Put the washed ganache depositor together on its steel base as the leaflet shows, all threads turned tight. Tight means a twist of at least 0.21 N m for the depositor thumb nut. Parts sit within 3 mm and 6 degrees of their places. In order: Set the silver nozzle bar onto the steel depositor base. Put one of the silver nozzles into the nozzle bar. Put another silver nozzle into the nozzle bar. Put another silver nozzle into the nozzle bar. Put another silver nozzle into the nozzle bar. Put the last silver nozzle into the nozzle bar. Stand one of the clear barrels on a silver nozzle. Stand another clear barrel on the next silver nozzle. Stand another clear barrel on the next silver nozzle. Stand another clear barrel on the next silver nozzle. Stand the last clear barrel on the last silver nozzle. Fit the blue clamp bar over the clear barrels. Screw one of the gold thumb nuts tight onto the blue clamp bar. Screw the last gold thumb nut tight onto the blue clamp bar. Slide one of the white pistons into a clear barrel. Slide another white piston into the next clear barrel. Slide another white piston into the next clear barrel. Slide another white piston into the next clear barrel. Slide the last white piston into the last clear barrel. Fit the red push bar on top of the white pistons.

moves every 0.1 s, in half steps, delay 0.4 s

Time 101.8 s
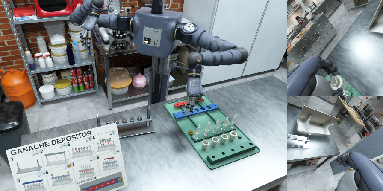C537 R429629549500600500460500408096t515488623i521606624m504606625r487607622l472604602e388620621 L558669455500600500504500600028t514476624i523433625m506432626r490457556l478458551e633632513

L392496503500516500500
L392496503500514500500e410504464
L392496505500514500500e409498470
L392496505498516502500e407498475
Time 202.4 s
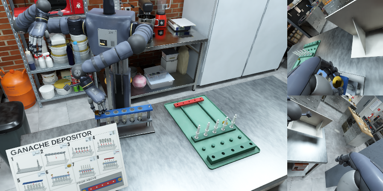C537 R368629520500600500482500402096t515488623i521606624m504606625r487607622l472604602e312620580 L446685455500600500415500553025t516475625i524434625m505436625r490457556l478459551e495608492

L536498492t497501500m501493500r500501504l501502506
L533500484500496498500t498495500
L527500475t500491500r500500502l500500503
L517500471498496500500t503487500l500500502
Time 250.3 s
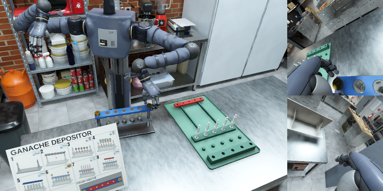C537 R369629520500600500482500402096t515488623i521606624m504606625r487607622l472604602e312620580 L513687472500600500430500572044t515484624i524425626m506424625r490460566l478461559e570630522

Lt502477494i499513498m499512497r500500497l500500497
Lt502480494i499510498r500500497l501500498
L502498498500502500500t502479493i499511497m500509498r500500497l501499498
L502498498500514500500i498512497m500509498l501499498
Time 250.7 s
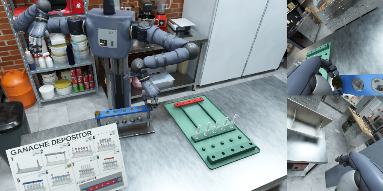C537 R369629520500600500482500402096t515488623i521606624m504606625r487607622l472604602e312620580 L513687473500600500430500572030t516474623i523431624m506429624r490460564l479461558e569630522

L502498500500528500500t501481494i499511497m500508498r500499497l500500498
L502500500500534500500t501483495i499509498m500507498l500500498
L502500500500534500500t500484495i499508498m500505498r500499497l500500498
L500500500500534500500t501481494i498509498m500506498l500499498
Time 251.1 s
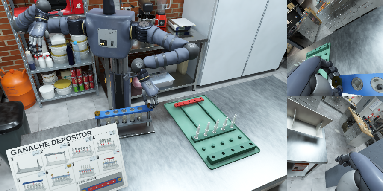C537 R369629520500600500482500402096t515488623i521606624m504606625r487607622l472604602e312620580 L512687473500600500432500573021t516471623i524435624m506434624r490459560l479460555e569630522

L500500500500534500500t501478493i498511497m500508497r500499498
L502500500500536500500t501477492
L502500498500536500500t500485495i499508497m500505498r499499499
L502500498500534500500t500484495
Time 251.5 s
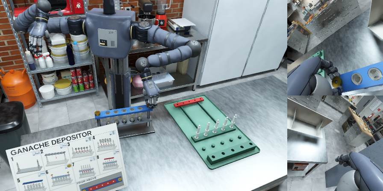C537 R369629520500600500482500402096t515488623i521606624m504606625r487607622l472604602e312620580 L512687473500600500452500588021t516471623i524436625m506435624r490458557l479459552e573629528

L502500498500532502500t501481494i499509497m500506498
L502500498500520502500t501478493i499510497m500508497r500499500
Lt501477492i499511497
Lt501475491i498513496m500510496
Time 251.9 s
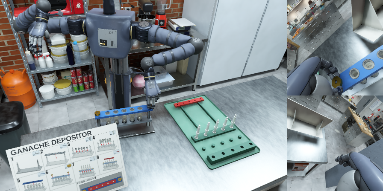C537 R369629520500600500482500402096t515488623i521606624m504606625r487607622l472604602e312620580 L512687473500600500477500597021t516471623i523436625m506435624r490458556l478459551e577627534

hold
L500500498500502500500
L500500498500514500500
L502500498500526500500
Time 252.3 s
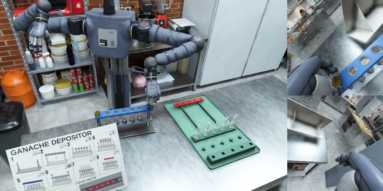C537 R369629520500600500482500402096t515488623i521606624m504606625r487607622l472604602e312620580 L512687473500600500489500599021t516471623i524436625m506435624r490457556l478459551e580627539

L502500498500530500500
L500500498500532500500
L500500498500534500500
L502500498498532502500
